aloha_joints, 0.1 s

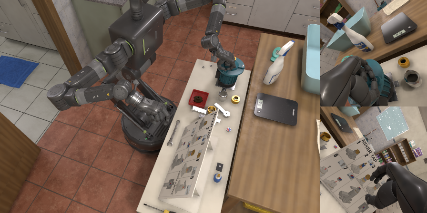R joints 109 106 -90 136 69 -51 9, 386 -393 1072, 43 -20 -88, 86 41 32, 35, tips 15 22 125, 24 72 126, 6 72 125, -10 40 66, -21 39 60. L joints 115 33 -119 116 61 -81 114, 486 154 960, 5 3 -100, -89 -45 -5, 2, tips 18 -34 106, 19 -58 108, 6 -45 64, -10 -42 58, -22 -41 52. Torso joints 283. Base. Camera 708 -831 1976, -33 46 -82, 85 53 -4
[2.003, 0.570, -2.074, 2.021, 1.065, -1.414, 1.993, 0.02, 0.018, -0.034, 0.106, 0.019, -0.058, 0.108, 0.006, -0.045, 0.064, -0.010, -0.042, 0.058, -0.022, -0.041, 0.052, 1.895, 1.846, -1.574, 2.375, 1.211, -0.883, 0.161, 0.37, 0.015, 0.022, 0.125, 0.024, 0.072, 0.126, 0.006, 0.072, 0.125, -0.010, 0.040, 0.066, -0.021, 0.039, 0.060, 0.283, 0.000, 0.000, 0.000]

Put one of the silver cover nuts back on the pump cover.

[2.019, 0.573, -2.061, 2.019, 1.085, -1.422, 1.977, 0.03, 0.018, -0.033, 0.106, 0.019, -0.059, 0.108, 0.006, -0.045, 0.064, -0.010, -0.042, 0.058, -0.021, -0.041, 0.052, 1.895, 1.846, -1.574, 2.375, 1.212, -0.884, 0.161, 0.37, 0.015, 0.021, 0.125, 0.024, 0.072, 0.126, 0.006, 0.071, 0.125, -0.010, 0.040, 0.066, -0.021, 0.039, 0.060, 0.283, 0.000, 0.000, 0.000]
